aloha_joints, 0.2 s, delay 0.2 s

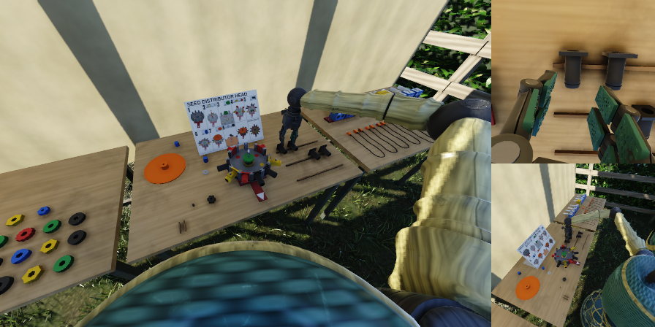R joints 101 46 70 92 98 78 40, 812 -278 916, -1 0 -100, 6 -100 0, 50. Torso joints 645. Base. Head -4 48. Camera 129 -6 1491, 67 -4 -74, -6 -100 0
[1.755, 0.810, 1.215, 1.605, 1.703, 1.354, 0.698, 0.45, 0.645, 0.000, 0.000, 0.000, -0.064, 0.838]

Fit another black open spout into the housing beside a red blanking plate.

[1.714, 0.832, 1.199, 1.492, 1.690, 1.322, 0.329, 0.45, 0.645, 0.000, 0.000, 0.000, -0.064, 0.838]
